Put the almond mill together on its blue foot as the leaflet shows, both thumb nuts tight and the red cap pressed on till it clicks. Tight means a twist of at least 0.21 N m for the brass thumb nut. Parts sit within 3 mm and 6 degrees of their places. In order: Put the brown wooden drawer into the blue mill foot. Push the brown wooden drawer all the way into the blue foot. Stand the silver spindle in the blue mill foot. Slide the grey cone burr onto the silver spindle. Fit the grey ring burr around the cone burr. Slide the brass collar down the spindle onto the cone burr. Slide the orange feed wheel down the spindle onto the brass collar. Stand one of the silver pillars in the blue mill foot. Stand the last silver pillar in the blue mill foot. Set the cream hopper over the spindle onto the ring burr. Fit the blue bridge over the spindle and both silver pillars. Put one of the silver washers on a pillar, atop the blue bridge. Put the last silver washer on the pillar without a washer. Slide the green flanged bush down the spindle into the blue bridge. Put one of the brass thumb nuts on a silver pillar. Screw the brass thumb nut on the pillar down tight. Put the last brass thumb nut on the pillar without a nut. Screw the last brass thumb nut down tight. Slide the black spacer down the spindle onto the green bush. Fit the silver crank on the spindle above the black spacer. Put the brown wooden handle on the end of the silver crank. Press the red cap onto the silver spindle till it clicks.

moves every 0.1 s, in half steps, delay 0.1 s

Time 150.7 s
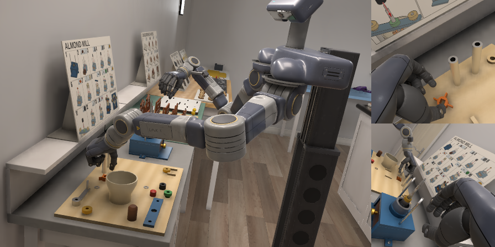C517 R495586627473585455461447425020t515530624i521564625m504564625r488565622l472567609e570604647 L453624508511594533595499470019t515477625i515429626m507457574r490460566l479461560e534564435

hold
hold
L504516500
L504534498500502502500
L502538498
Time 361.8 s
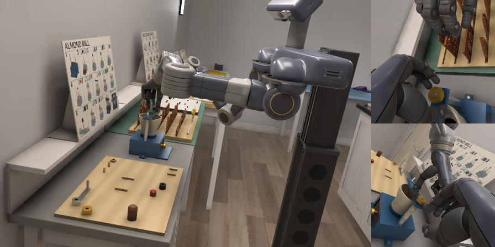C517 R495586628473585455461447425020t515530624i521564625m504564625r488565622l472567609e570604647 L481595602500600500550500414036t516479625i524428625m506428625r490459563l479461557e504547501

Lr500500502
Lr500500502l500500502
Lt499500500
Lr500501501
L502498498500490500500m500499500
L502498498500468500500
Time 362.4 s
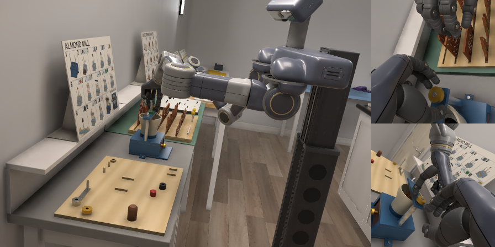C517 R495586628473585455461447425020t515530624i521564625m504564625r488565622l472567609e570604647 L481595602500600500551500414036t515479625i524428625m506428625r490460566l478461559e504546501

L504498498500446500500
L504498498500432500500
L502498498500430500500e510476549
L502498498500440500500
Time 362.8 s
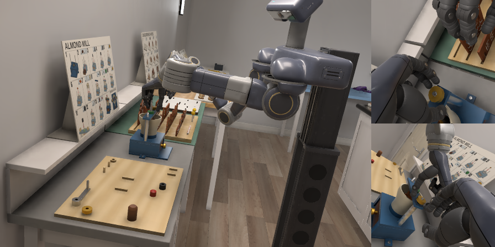C517 R495586628473585455461447425020t515530624i521564625m504564625r488565622l472567609e570604647 L481595602500600500582500443037t515479625i524428625m506427625r490460566l478461559e505541508

L502498498500460502500
L500498496500482502500
L500498496
hold
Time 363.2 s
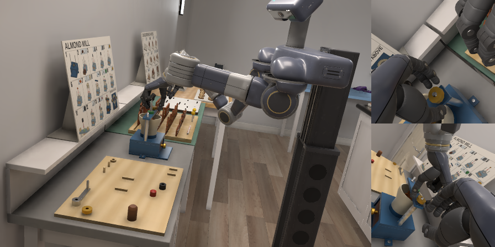C517 R495586628473585455461447425020t515530624i521564625m504564625r488565622l472567609e570604647 L481595602500600500593500464037t515479625i524428625m506427625r490460566l478461559e506540513

hold
Lt500494500i500505500m500504500
hold
Lt500495500i500505500m500504500
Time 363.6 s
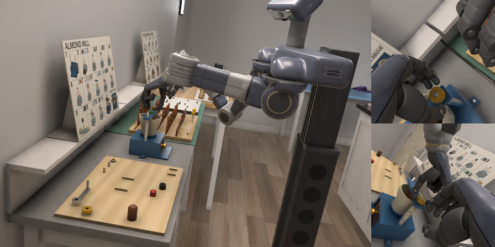C517 R495586628473585455461447425020t515530624i521564625m504564625r488565622l472567609e570604647 L481595602500600500593500464029t515475625i524431625m506430625r490460566l478461559e506540513

Lt500495500i500505500m500504500
Lt500500499i500505500m500504500
Lt500501500i500505500m500504500
Li499500500m500504501
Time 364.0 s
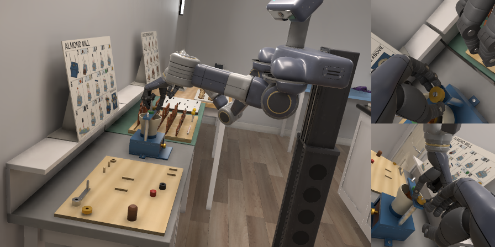C517 R495586628473585455461447425020t515530624i521564625m504564625r488565622l472567609e570604647 L481595602500600500593500464024t515474624i524436626m506435625r490460566l478461559e506540513

Lm500504500
Lm500505500
Lt500494499i500504499m500503499
Lt501483496i499509498m500507497r500499498l501500498
Lt502478493i499511496m500510495r500500497
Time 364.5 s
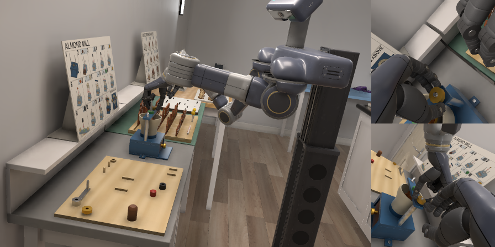C517 R495586628473585455461447425020t515530624i521564625m504564625r488565622l472567609e570604647 L481595602500600500593500464021t515473625i524436626m506438626r490460565l479461559e506540513

Lt502476492i499512496m499511495r500500497l501500497
Lr500500497
Lt502478493r500500497l501500498
Lr500500497l500500498
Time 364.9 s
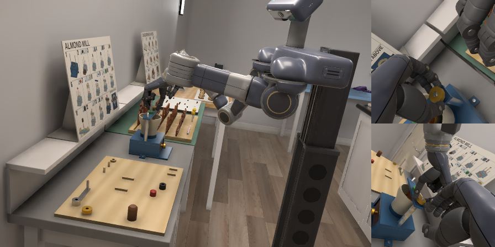C517 R495586628473585455461447425020t515530624i521564625m504564625r488565622l472567609e570604647 L481595602500600500593500464019t515472624i525437625m505439625r490460561l479461556e506541513

hold
Lr500500497l500500498
hold
L502498498500516500500i497512496r500499498l500499498
L502498498500532500500e494504476
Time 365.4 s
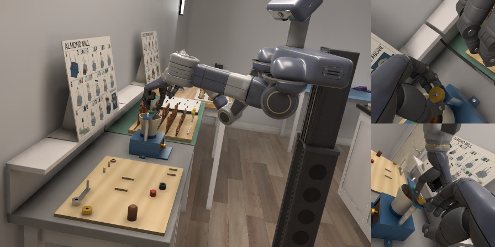C517 R495586628473585455461447425020t515530624i521564625m504564625r488565622l472567609e570604647 L481595602500600500592500460019t516472624i524437625m505439625r491460558l479460553e506541511

L502498498500540500500t502475491i497513496m500511495l500499499
L504498500500542500500t500472489i498515495m500512494r499499499l500499499
L504498500502542500500t499469487i498517494m500512494
L504500502502542500500i498518493r500499499l500499499e496512472
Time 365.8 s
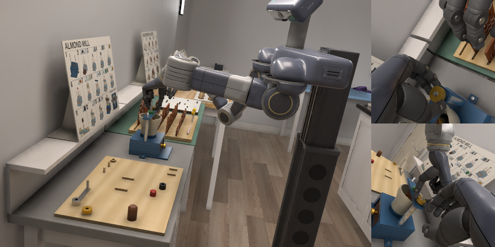C517 R495586627473585455461447425020t515530624i521564625m504564625r488565622l472567609e570604647 L481595601500600500576500434018t517471624i523436626m505441624r490459557l478459552e504543505

L506498502502542500500t500470488i498519493r500498499
L506498504500542498500m501509495
L506498504500542498500
L508498503502540500500
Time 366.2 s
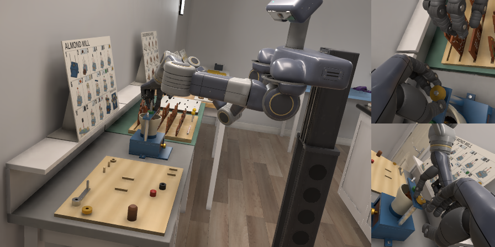C517 R495586627473585455461447425020t515530624i521564625m504564625r488565622l472567609e570604647 L480595601500600499552499415017t520471624i525436626m505443623r490457556l478458551e504547501

L510498503502528500500t496470488i496520493m500508497
L510498503
Lt494470488m501507497
hold
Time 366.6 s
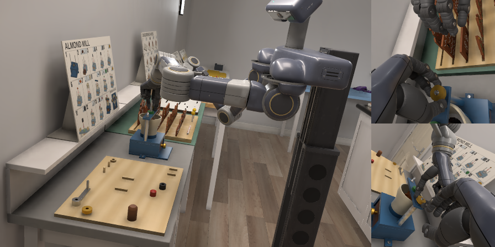C517 R495586627473585455461447425020t515530624i521564625m504564625r488565622l472567609e570604647 L480595601500600500542500409017t520471624i525435626m505443624r490457556l478458551e504549500

hold
hold
Lt506472489i495525491m500509497
Lt513478491i496520493m499511495
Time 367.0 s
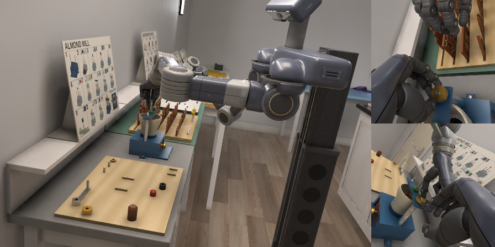C517 R495586628473585455460447425020t515530624i521564625m504564625r488565622l472567609e570604647 L479596602500600500542501409000t504456619i525438625m507446623r490457556l478458551e504549500

hold
Lt514481492i496519493m499511494
hold
Lt514480492i495520493
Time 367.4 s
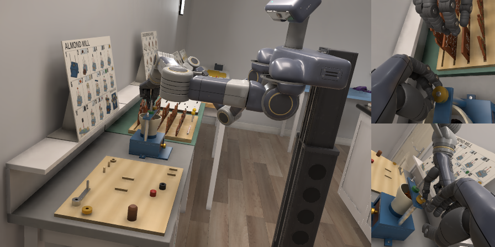C517 R495586628473585455460447425020t515530624i521564625m504564625r488565622l472567609e570604647 L479595602499600501542501409000t504456619i525439626m508447623r490457556l478458551e504549500

Lt512488496i496514495m498506496r500501502l500501501
Lt508505502i499501498m499495500r500503504l501503503
Lt509520505i500491500m499484502r500501506l501502507
Lt510523505i500490499m500483502r500501508l501501505
Lt513521504i499491500m499486502l500500503
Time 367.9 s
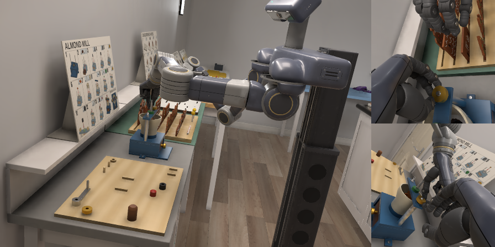C517 R495586627473585455461447425020t515530624i521564625m504564625r488565622l472567609e570604647 L480595602500600500541500409019t506468623i524433626m507436625r490459561l479461556e504549500

Lt508510501i499496500m499494500r500501503l500500502
Lt502501500i499500500m500499500r500500501
Lt499497500i500501500l500500502
hold
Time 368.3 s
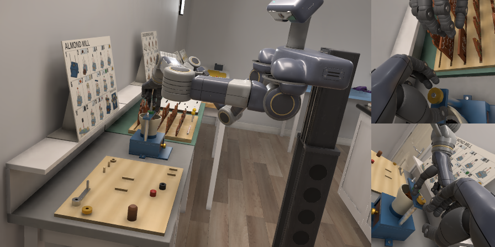C517 R495586628473585455461447425020t515530624i521564625m504564625r488565622l472567609e570604647 L481595602500600500541500409039t517481625i523428625m506428625r490460566l478461559e504549501

hold
hold
hold
L502498498500474500500t499501500i500499500m500499500e501482508
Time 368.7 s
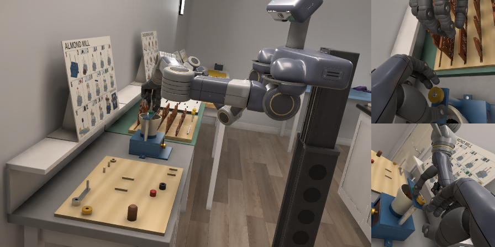C517 R495586628473585455461447425020t515530624i521564625m504564625r488565622l472567609e570604647 L481595602500600500541500409036t515479625i524428625m507428625r490460566l478461560e504549501

L502498496500444500500
L504500496500426500500
L502500498500420500500e510466549
L502498498500428502500
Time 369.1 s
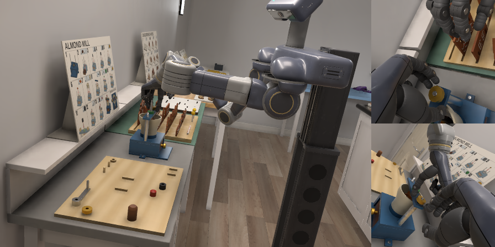C517 R495586628473585455461447425020t515530624i521564625m504564625r488565622l472567609e570604647 L481596602501600500576500435037t515479625i524427626m507427625r490460566l478461560e505542506

L502496498500442502500
L502496498500468500500
L502498496498490500500
hold
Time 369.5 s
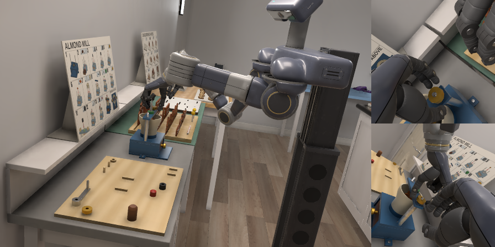C517 R495586628473585455461447425020t515530624i521564625m504564625r488565622l472567609e570604647 L481595602500600500593500464038t515479625i524427626m507427625r490460566l478461560e506540513

L502500498500500500500
Lt500494500i500505500m500505500
Lt500487500i500512500m500512500
Lt500496500i500505500m500503500
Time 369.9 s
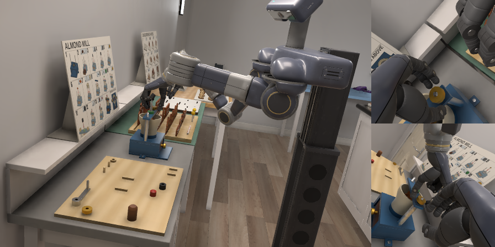C517 R495586628473585455461447425020t515530624i521564625m504564625r488565622l472567609e570604647 L481595602500600500594500465032t515476625i524430626m507430626r490460566l478461560e506540513

Lt501490497i499504498m500504498r500500499l501500499
Lt502480493i499507497m499506496r500500497l501500497
Lt503473490i498512496m499511495
L500496498t503472489i498513496m499511495r500500497l501500497
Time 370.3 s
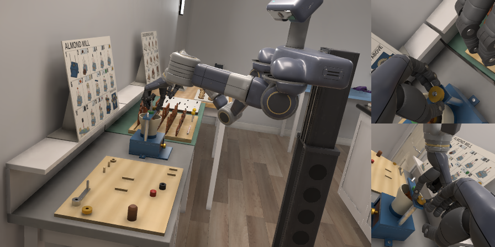C517 R495586628473585455461447425020t515530624i521564625m504564625r488565622l472567609e570604647 L481596602500600500593500464021t515470624i524435625m506436624r490460564l479461558e506540513

Lt504471488i498514495m500512495r500500497l501500498
Li498514496l501500498
Lr500500497l500500498
Ll500500498
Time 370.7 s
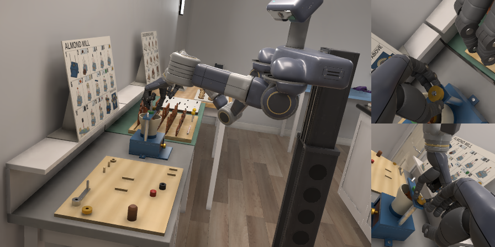C517 R495586628473585455461447425020t515530624i521564625m504564625r488565622l472567609e570604647 L481596602500600500593500464019t515470624i523435625m506436624r490460560l479461555e506540513

L500496498
L504496496r500499497l500499498
L510496493
L514498493
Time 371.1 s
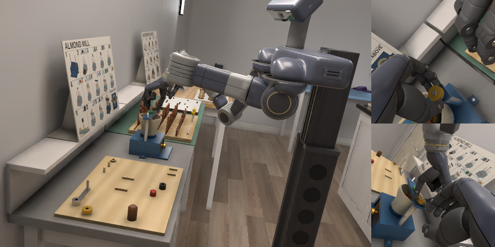C517 R495586628473585455461447425020t515530624i521564625m504564625r488565622l472567609e570604647 L482595602500600500593500464019t515469623i524434625m506435624r490459557l479460552e506540512

L516498493500502500500t503474489i498516494r499499499l500499499
L516498493500518500500e497496484
L514498495500534498500t503476491m499515494r499499499l500499499e494502472
L514498495500540498500e494506468
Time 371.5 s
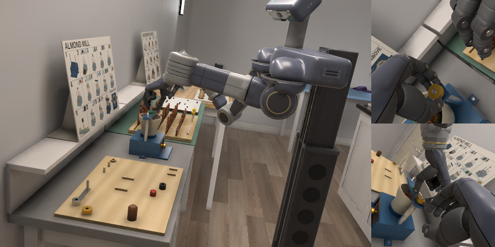C517 R495586628473585455461447425020t515530624i521564625m504564625r488565622l472567609e570604647 L482595601499600500589501453019t517466623i524432625m506434624r490458556l478459551e505540509

L514498497500542498500t500478491i497519494r500498499
L514498497500544498500
L516498499500544498500
L518498497500544498500t495479491i497521493
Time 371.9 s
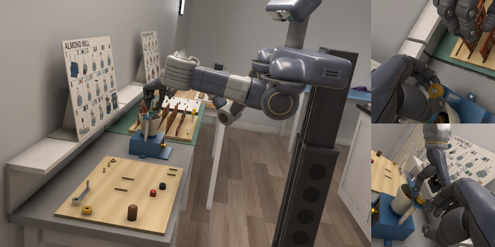C517 R495586628473585455461447425020t515530624i521564625m504564625r488565622l472567609e570604647 L482595601499600500571501429018t520466623i524430626m505435624r490457556l478458551e504542502

L518498497500546498500
L518498497500546498500e497524486
L520498499502544498500t498481492i498524492e499518486
L522500498502530498500t504478490i499520494m501510495e499512492
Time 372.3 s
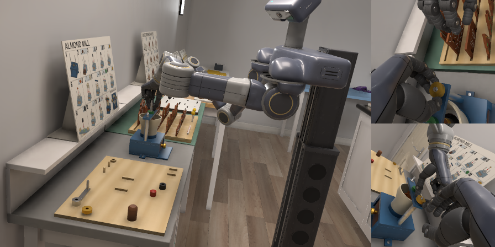C517 R495586628473585455460447425020t515530624i521564625m504564625r488565622l472567609e570604647 L481595600499600500546501411014t512462622i522428626m505438624r490457556l478458551e504546498

L524498500e500508500
L518498505e499506514
L513498511t505478491i499523494m500510496e499510520
L511498513500504498500
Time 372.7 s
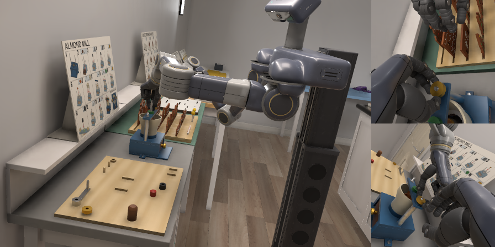C517 R495586627473585455461447425020t515530624i521564625m504564625r488565622l472567609e570604647 L480595600499600500543500410014t513463622i523429626m506440623r490457556l478458551e504547499

L509498513t505476490i499521495
Lt505474488m500506497
hold
Lt506475489i498517495m500502499
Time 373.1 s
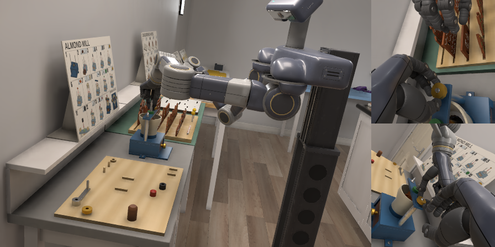C517 R495586627473585455461447425020t515530624i521564625m504564625r488565622l472567609e570604647 L479595601499600500542500409007t508460621i524433626m506445621r490457556l478458551e504547500

Lt511480492i497518495m500502501
Lt509485495i498512497m500501501
Lt503495498i500504499m500500499
Lt500500499i501499500m500499499
Lt500501500i501498500m500497500
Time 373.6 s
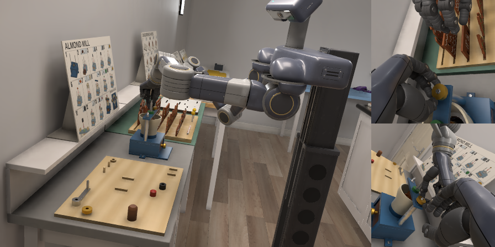C517 R495586627473585455461447425020t515530624i521564625m504564625r488565622l472567609e570604647 L480595601499600500542500409009t506462621i524432626m505445621r490457556l478458551e504548500

Lt501502500i500497500m500496500
Lt502503500i500496499m500495500
Lt506512502i500494500m501487503r500502504l500501504
Lt509515503i500498500m501484504l500501503
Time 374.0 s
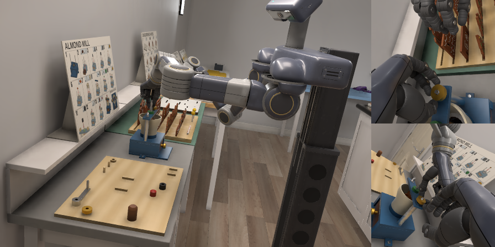C517 R495586628473585455461447425020t515530624i521564625m504564625r488565622l472567609e570604647 L480595602500600500542500409021t507469622i524428625m505438622r490457557l478459552e504548500

Lt511514503m501484504r500502507l501502505
Lt506507502m501494502r500501504l500500503
Lt501500500m500501500r500500504l500500503
Lr500500502l500500503
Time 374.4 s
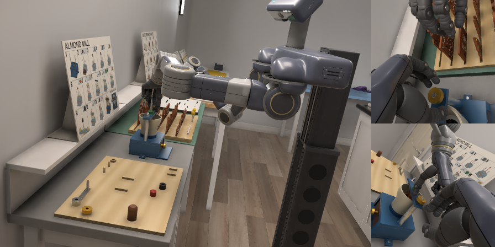C517 R495586628473585455461447425020t515530624i521564625m504564625r488565622l472567609e570604647 L481595602500600500541500409039t516481625i524427626m507426625r490459563l478460556e504548500

Lm500502500r500500502l500500502
Lr500500502l501500501
Ll501500501
L502494498t499501500i499499500m500498500r500501501
L502470498l500501501
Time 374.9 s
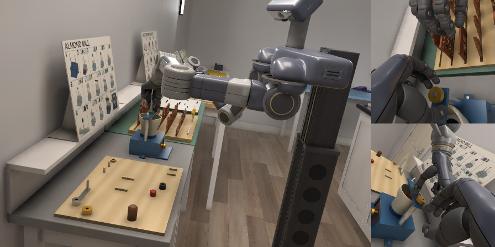C517 R495586628473585455461447425020t515530624i521564625m504564625r488565622l472567609e570604647 L481595602500600500541500409037t515479624i524427626m507427625r490459566l479460559e504548500

L502444496t500501500i500499500
L501430490500498500500
L500430478500494500500e503460490
L492454448500480500500e503462460
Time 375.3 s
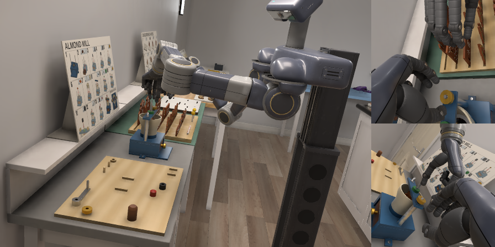C517 R495586628473585455461447425020t515530624i521564625m504564625r488565622l472567609e570604647 L481582600500600500543500410039t515480624i524426626m506426625r490460566l478461560e504541499

L486484417500468500500e503476432
L483508399500466500500e506492415
L482522393500470500500e510502415
L482530393500470500500e516504415
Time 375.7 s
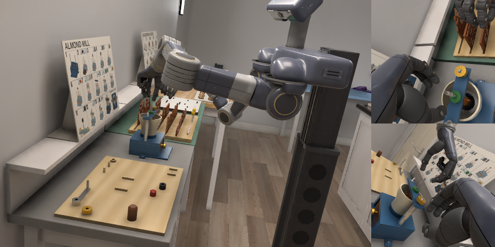C517 R495586627473585455461447425020t515530624i521564625m504564625r488565622l472567609e570604647 L477582580500600500563500423039t515480624i524426626m506426625r490460566l478461560e505538481

L482532395500470500500e520504420
L483532397500468498500e525502424
L482532395498466498500
L482532395498466500500
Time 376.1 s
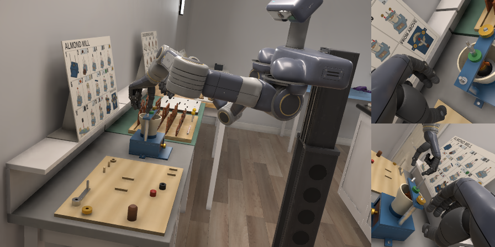C517 R495586628473585455461447425020t515530624i521564625m504564625r488565622l472567609e570604647 L472589557500600500581500441039t515480624i524426626m506426625r490460566l478461560e511538464

L484534395500466500500e533510435
L482534395500466500500e536510439
L482532395498468500500e538508443
L483534397498468500500e538512447
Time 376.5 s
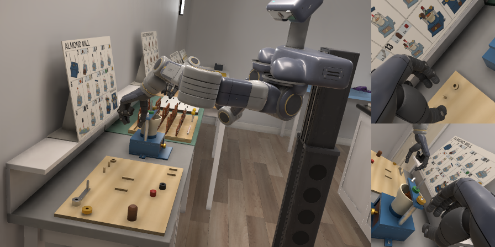C517 R495586627473585455461447425020t515530624i521564625m504564625r488565622l472567609e570604647 L468596537500600500592500460039t515480624i524426626m506426625r490460566l478461560e517540452

L483532397500466500500e539512453
L482532395500466500500e539514457
L482534395500466500500e537514463
L483532397500466500500
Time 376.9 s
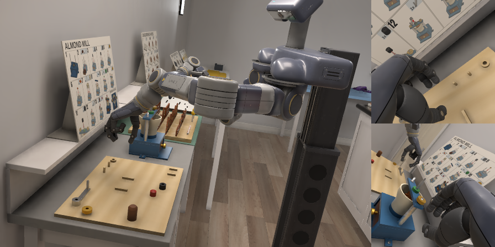C517 R495586627473585455461447425020t515530624i521564625m504564625r488565622l472567609e570604647 L463605511500600501599500489039t515480624i524426626m506426625r490460566l478461560e528544439

L483532397498468500500
L483532397498468500500e532516474
L483534397500466500500e527514480
Re498500500 L483532397500468500500e527516480
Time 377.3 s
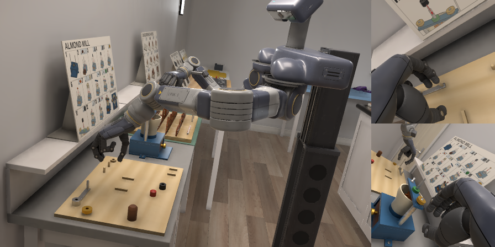C517 R495586627473585455461447425020t515530624i521564625m504564625r488565622l472567609e570603647 L458612488500600501599500514039t515480624i524426626m506426625r490460566l478461560e536547432

L485534397500470500500e527520482
L483534397498468500500e519518487
L483532401498468500500e514518493
L486528419500472500500e510522495
